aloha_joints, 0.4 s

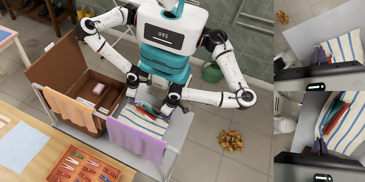R joints 105 14 -130 118 -92 52 -5, 324 -70 32, -1 -1 -100, 97 23 -2, 7. L joints 69 45 -91 123 -111 85 -25, 340 157 33, -1 0 -100, 97 -24 -1, 6. Torso joints 386. Base. Camera 967 229 1066, -56 -24 -79, -44 90 4
[1.198, 0.784, -1.585, 2.142, -1.930, 1.488, -0.439, 0.05, 1.838, 0.248, -2.265, 2.062, -1.604, 0.905, -0.079, 0.05, 0.386, 0.000, 0.000, 0.000]

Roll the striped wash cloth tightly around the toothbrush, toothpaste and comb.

[1.203, 0.788, -1.576, 2.156, -1.932, 1.497, -0.404, 0.04, 1.850, 0.252, -2.259, 2.069, -1.601, 0.914, -0.051, 0.05, 0.386, 0.000, 0.000, 0.000]
